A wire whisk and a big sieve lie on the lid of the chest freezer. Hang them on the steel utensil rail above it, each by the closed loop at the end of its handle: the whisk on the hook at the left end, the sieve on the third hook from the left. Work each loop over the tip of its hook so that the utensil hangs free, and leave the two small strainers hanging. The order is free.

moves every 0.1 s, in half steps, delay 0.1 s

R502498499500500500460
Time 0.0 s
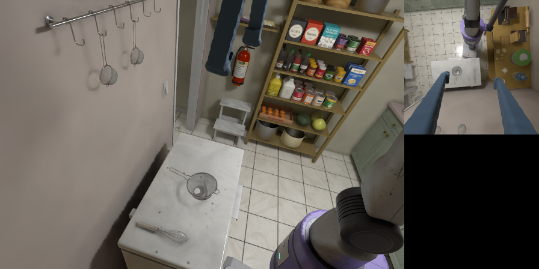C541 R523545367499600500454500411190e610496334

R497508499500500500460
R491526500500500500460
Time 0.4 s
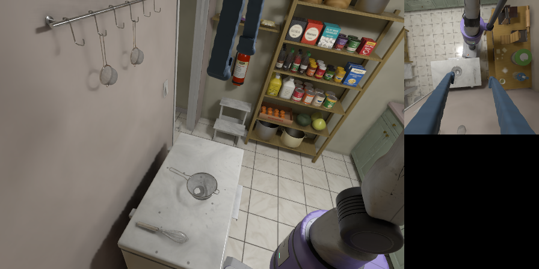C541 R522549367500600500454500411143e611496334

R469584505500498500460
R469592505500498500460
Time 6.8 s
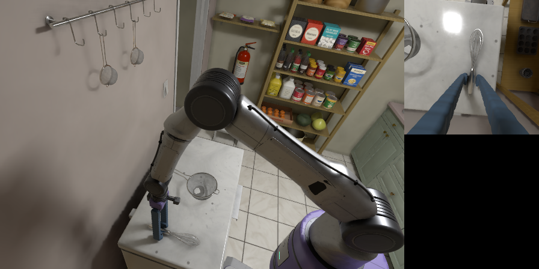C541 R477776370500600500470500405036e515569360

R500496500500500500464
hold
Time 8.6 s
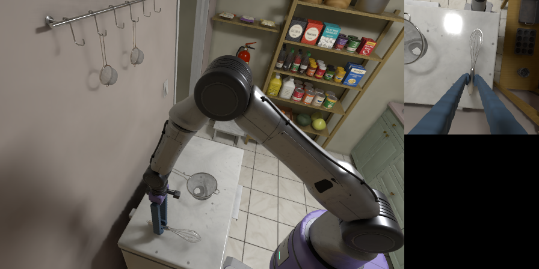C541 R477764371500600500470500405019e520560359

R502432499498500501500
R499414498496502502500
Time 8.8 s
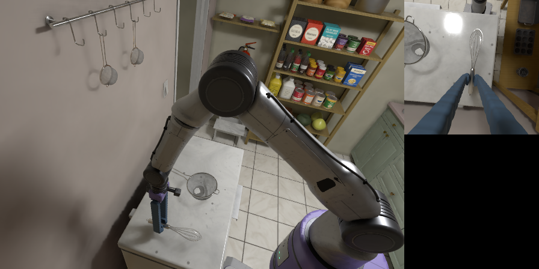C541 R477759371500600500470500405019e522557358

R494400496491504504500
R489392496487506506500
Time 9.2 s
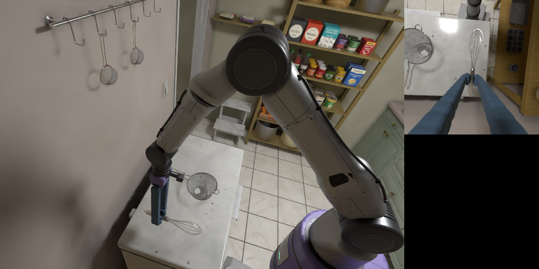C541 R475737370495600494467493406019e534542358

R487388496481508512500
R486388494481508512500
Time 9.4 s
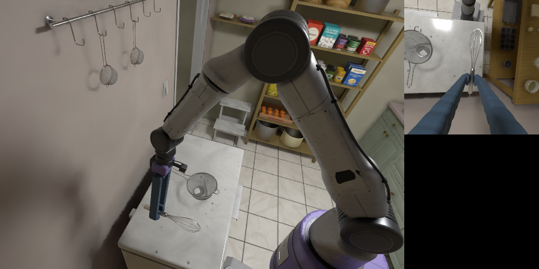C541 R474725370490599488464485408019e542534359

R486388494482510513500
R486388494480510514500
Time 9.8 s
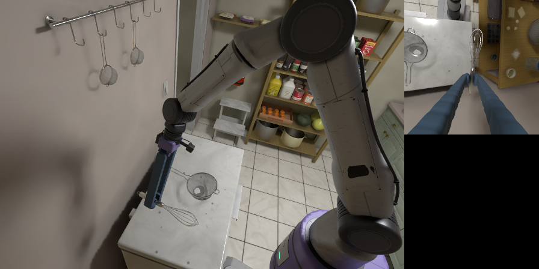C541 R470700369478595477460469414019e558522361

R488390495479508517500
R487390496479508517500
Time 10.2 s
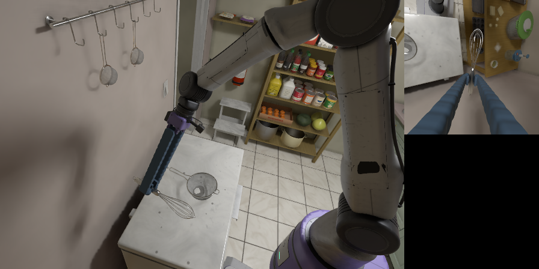C541 R467676368464587465460452422019e573514362

R487390493479508520500
R488386495479508520500
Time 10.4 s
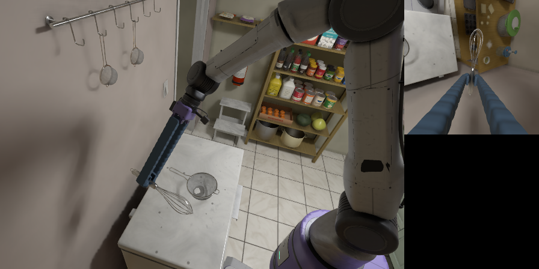C541 R465664367457581460461443428019e579511363

R488386495479508520500
R487388496479508520500
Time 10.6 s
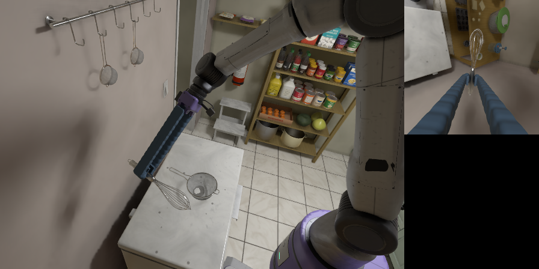C541 R464652367450574456463435433019e585508362

R487390496479508520500
R488388495479508520500
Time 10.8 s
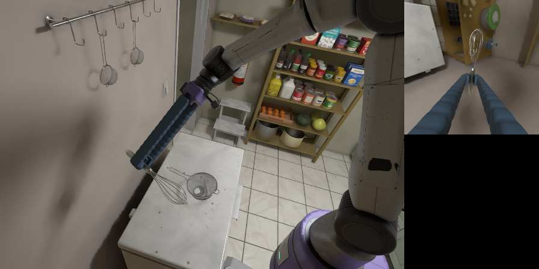C541 R463640366443567452466428440019e590506361

R489386496477508521500
R489388496478508522500
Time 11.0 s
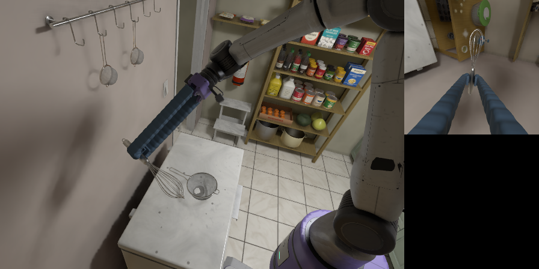C541 R461627366437559450469421446019e594504361

R487388497478508522500
R487388497477508521500
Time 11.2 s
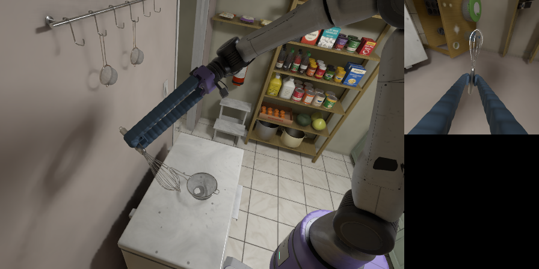C541 R460615366431549448474415454019e598503360

R487388497478508522500
R488388499479508522500
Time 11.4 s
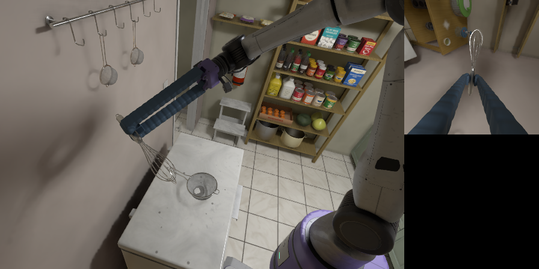C541 R458603365426540446479410462019e601502359

R487388500478508522500
R485388501478508522500
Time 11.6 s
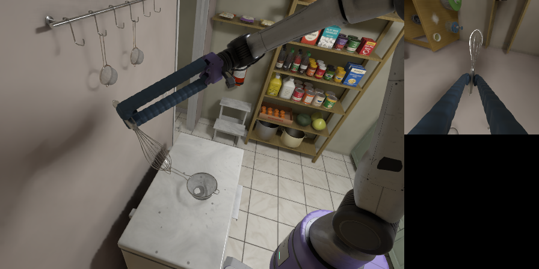C541 R457591366421530446485406469019e603501357

R480388505478508522500
R479390508479508522500
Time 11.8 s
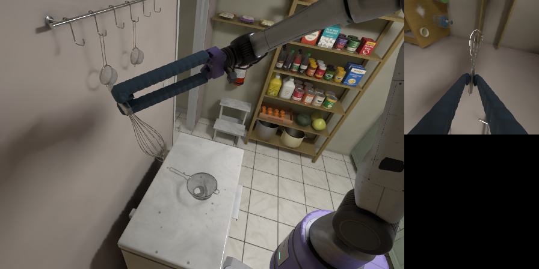C541 R455578366418519447492403477019e605500356

R476394514479508522500
R471404522481506521500
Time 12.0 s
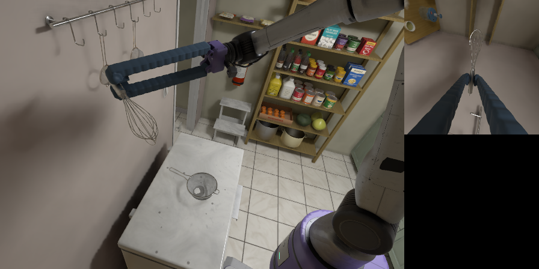C541 R452566367415509448499401484019e606500356

R462434531488504513500
R457466539494502505500
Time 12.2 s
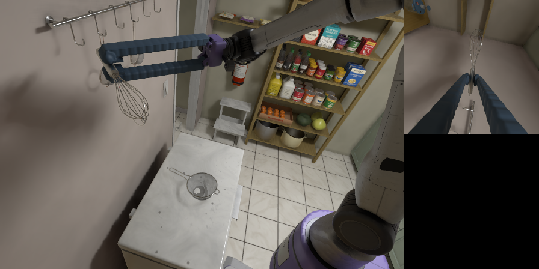C541 R449557370414501449504401490019e605500356

R465484533
R479492522
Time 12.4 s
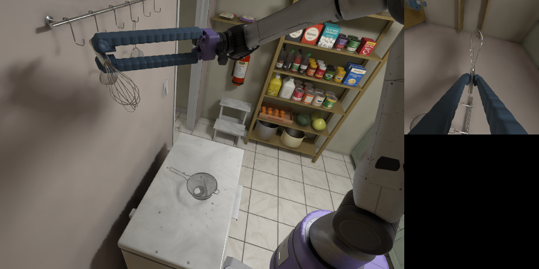C541 R444555374414500449505401491019e602502359

R494494505
R501496497
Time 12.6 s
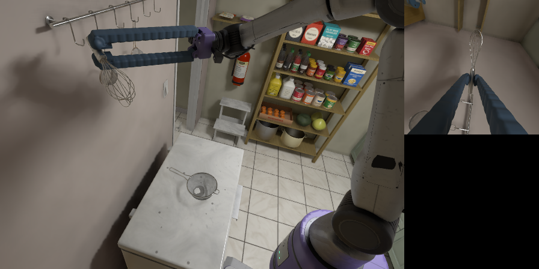C541 R442554376414499449506401492019e600503362

hold
hold
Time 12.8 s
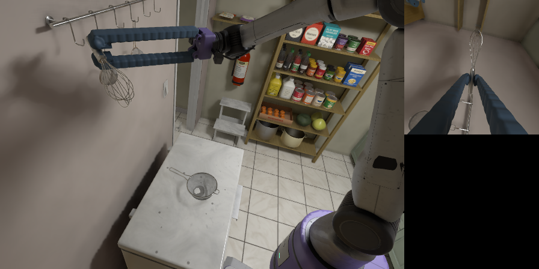C541 R442554376413499450506401492019e600503362

hold
hold
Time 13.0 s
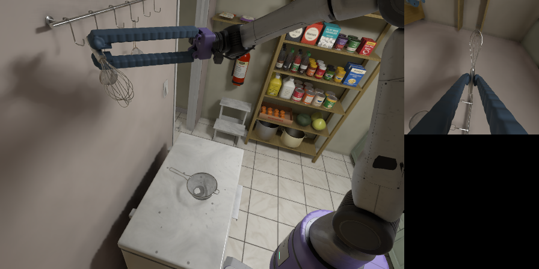C541 R442554376413499450506401492019e600503361

R492498511
R479498522
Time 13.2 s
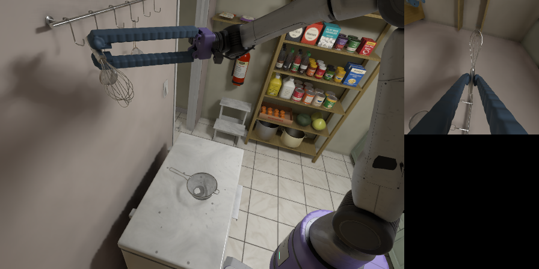C541 R442554376413499450506401492019e600503361

R473502527501498502500
R474504524
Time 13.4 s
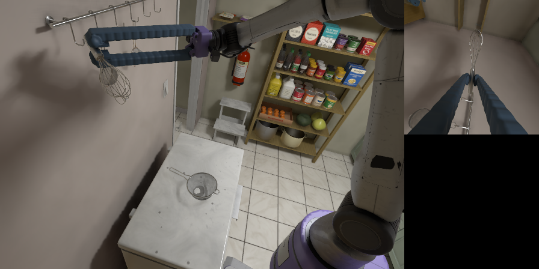C541 R439554379414500449506401491019e598504364

R482506518
R490506512
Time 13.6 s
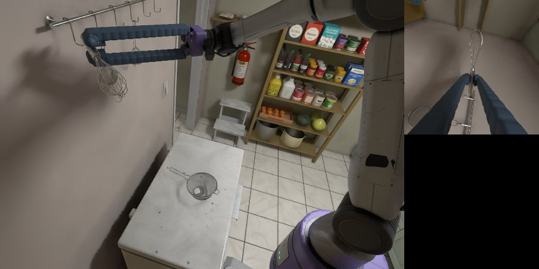C541 R436555382414499448506401491019e594506367

R496506506
R501506502503500501500
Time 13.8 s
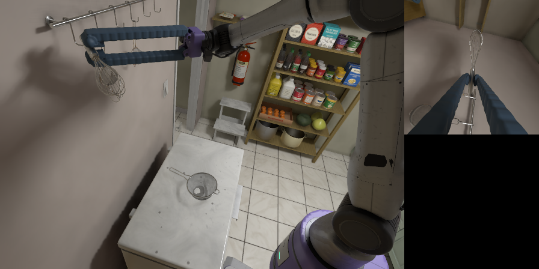C541 R435557383414499449507401491019e593507369

R502506499505500502500
R502506499505500502500
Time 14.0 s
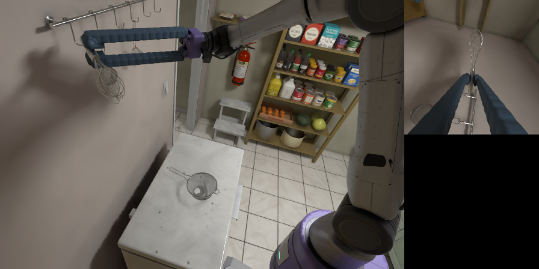C541 R434558384414499449507401490019e592508369

R504506498504500503500
R504508498504500503500
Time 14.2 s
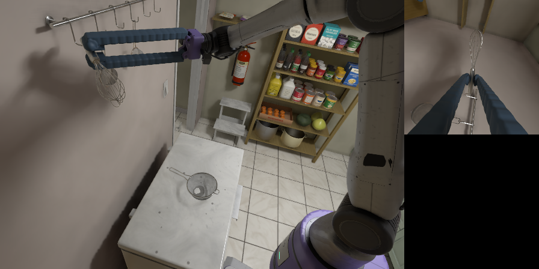C541 R434559384414499449508401488019e592508370

R502508499504500503500
R502504499504498503500
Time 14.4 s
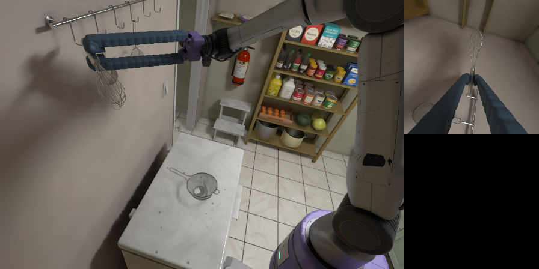C541 R435560384414499449509401487019e592508370

R502502499
hold
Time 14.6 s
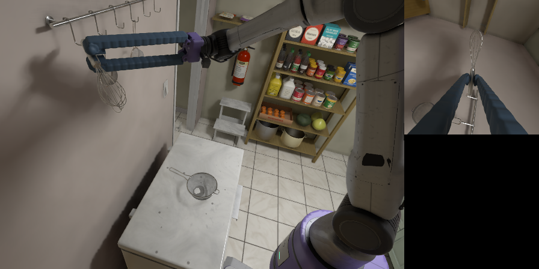C541 R434561383414499448510402486019e591508371

hold
hold
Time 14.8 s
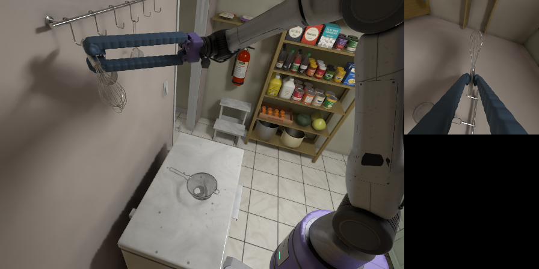C541 R434561384415499448510402486019e591509371

R502502499506502504500
R501508502513502507500
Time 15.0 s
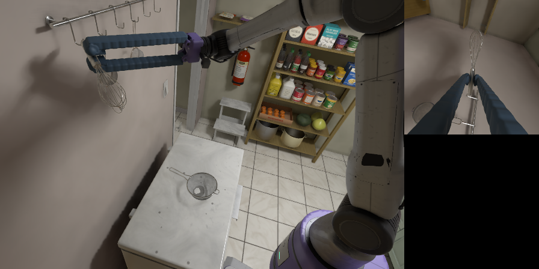C541 R434561384414499448511402485019e591509371

R501514502517500512500
R499518503521500514500
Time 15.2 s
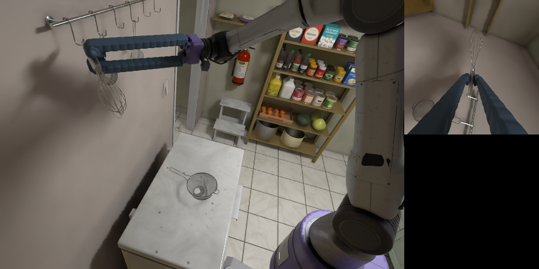C541 R434563384414499449514403479019e591509371

R496522506524500517500
R496520504528500520500
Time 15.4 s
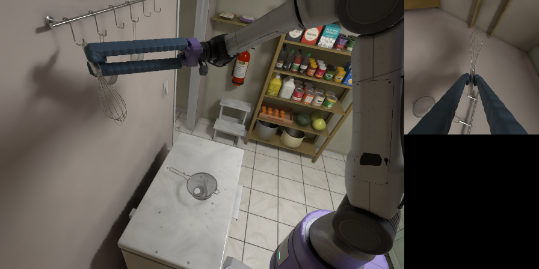C541 R434565384414498449520406471019e589510372

R496518506529500521500
R496518509529500521500
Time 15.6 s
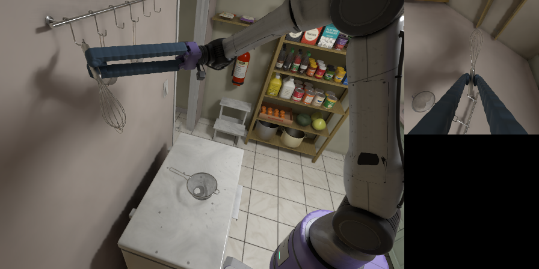C541 R433568385414497448527412461019e587511374

R494518510530500519500
R492518511530500519500
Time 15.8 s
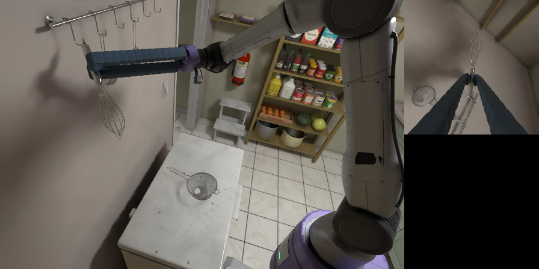C541 R432570386415496448534419451019e585513377

R492516511528500520500
R491514513528500520500
